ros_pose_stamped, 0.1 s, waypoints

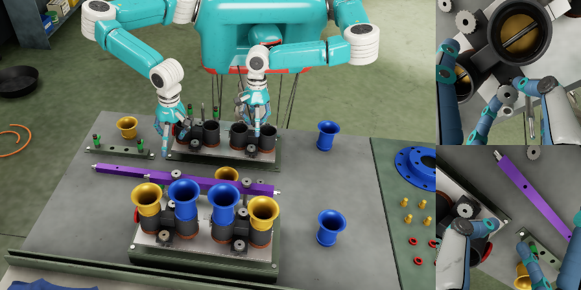R 460 -298 145, 0 0 -100, -19 -98 0, 33, tips 0 -23 123, 96 0 109, 0 23 123, -96 0 109. L 367 -40 114, 17 0 -99, 0 -100 0, 21, tips 0 16 123, 75 0 122, 0 -18 122, -76 0 122. Base. Camera 1316 -193 916, -72 3 -69, 3 100 0
right_pose: {position: {x: 0.4595, y: -0.2980, z: 0.1449}, orientation: {x: 0.995, y: -0.096, z: 0.000, w: 0.002}}
right_gripper: {position: 0.0334}
right_thumb: {thumb_x: 0.0000, thumb_y: -0.0234, thumb_z: 0.1228}
right_index: {index_x: 0.0958, index_y: 0.0000, index_z: 0.1087}
right_middle: {middle_x: 0.0000, middle_y: 0.0234, middle_z: 0.1234}
right_ring: {ring_x: -0.0960, ring_y: 0.0000, ring_z: 0.1086}
left_pose: {position: {x: 0.3670, y: -0.0396, z: 0.1139}, orientation: {x: -0.996, y: 0.000, z: -0.084, w: 0.001}}
left_gripper: {position: 0.0205}
left_thumb: {thumb_x: 0.0000, thumb_y: 0.0164, thumb_z: 0.1227}
left_index: {index_x: 0.0753, index_y: 0.0000, index_z: 0.1218}
left_middle: {middle_x: 0.0000, middle_y: -0.0176, middle_z: 0.1225}
left_ring: {ring_x: -0.0757, ring_y: 0.0000, ring_z: 0.1221}
base: {forward: 0.0000, left: 0.0000, turn_left: 0.000}

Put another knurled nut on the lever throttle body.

right_pose: {position: {x: 0.4595, y: -0.2979, z: 0.1449}, orientation: {x: 0.995, y: -0.096, z: -0.002, w: 0.002}}
right_gripper: {position: 0.0331}
right_thumb: {thumb_x: 0.0000, thumb_y: -0.0235, thumb_z: 0.1228}
right_index: {index_x: 0.0956, index_y: 0.0000, index_z: 0.1086}
right_middle: {middle_x: 0.0000, middle_y: 0.0232, middle_z: 0.1234}
right_ring: {ring_x: -0.0955, ring_y: 0.0000, ring_z: 0.1090}
left_pose: {position: {x: 0.3667, y: -0.0395, z: 0.1086}, orientation: {x: -0.996, y: -0.001, z: -0.084, w: 0.001}}
left_gripper: {position: 0.0055}
left_thumb: {thumb_x: 0.0000, thumb_y: 0.0052, thumb_z: 0.1171}
left_index: {index_x: 0.0752, index_y: 0.0000, index_z: 0.1219}
left_middle: {middle_x: 0.0000, middle_y: -0.0007, middle_z: 0.1143}
left_ring: {ring_x: -0.0756, ring_y: 0.0000, ring_z: 0.1221}
base: {forward: -0.0001, left: 0.0000, turn_left: -0.001}
